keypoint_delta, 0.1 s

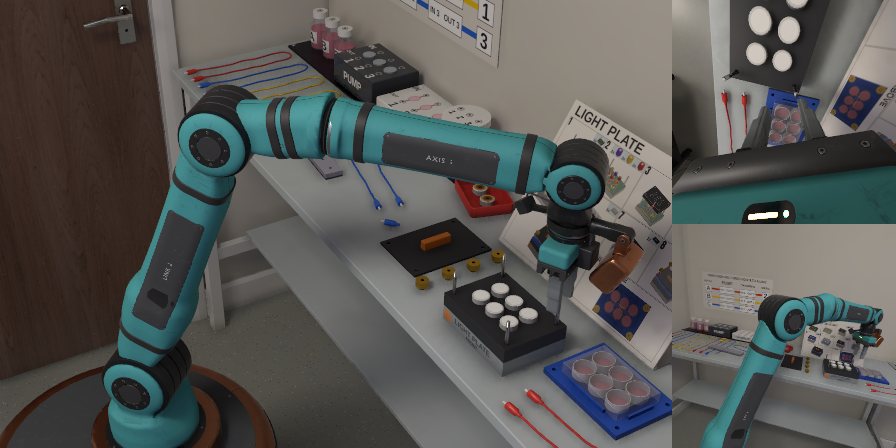R 333 979 1239, 0 100 0, 57 0 82, 38. Base. Camera 1110, -1 56 83, 100 2 0

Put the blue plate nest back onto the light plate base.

R545513455488500511511500490 B500500500
